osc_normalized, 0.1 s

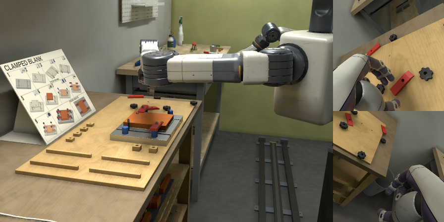R 505 -248 161, 4 3 -100, 91 41 5, 17, tips 15 25 124, 15 69 125, 6 43 74, -10 41 66, -22 39 59. L 676 148 105, 0 -2 -100, -78 62 -1, 34, tips 15 -22 124, 23 -71 125, 6 -71 125, -10 -40 66, -21 -39 59. Base. Camera -495 1221 494, 68 -68 -29, -70 -71 3

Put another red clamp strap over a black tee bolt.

[0.000, 0.000, 0.000, 0.000, 0.000, 0.000, 0.66, 0.000, 0.000, 0.000, 0.000, 0.000, 0.000, 0.000, 0.000, 0.000, 0.000, 0.000, 0.000, 0.000, 0.000, 0.000, 0.047, -0.039, -0.024, 0.005, -0.004, 0.088, 0.29, 0.000, 0.000, 0.000, 0.000, 0.000, 0.000, 0.000, 0.000, 0.000, 0.000, 0.000, 0.000, 0.000, 0.000, 0.000, 0.000, 0.000, 0.000]
